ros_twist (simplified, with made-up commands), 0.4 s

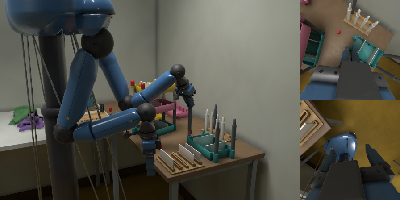R 263 -248 97, 7 -1 -100, -17 -99 0, 94. L 544 137 227, 41 29 -86, 58 -82 0, 10. Base. Camera 109 -1200 636, 15 95 -27, 99 -16 -1

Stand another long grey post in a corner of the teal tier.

right_twist: {linear: {x: 0.000, y: 0.000, z: 0.000}, angular: {x: 0.00, y: 0.00, z: 0.00}}
right_gripper: {position: 0.094}
left_twist: {linear: {x: -0.001, y: -0.002, z: -0.014}, angular: {x: 0.01, y: 0.00, z: 0.00}}
left_gripper: {position: 0.000}
cmd_vel: {linear: {x: 0.000, y: 0.000}, angular: {z: 0.000}}
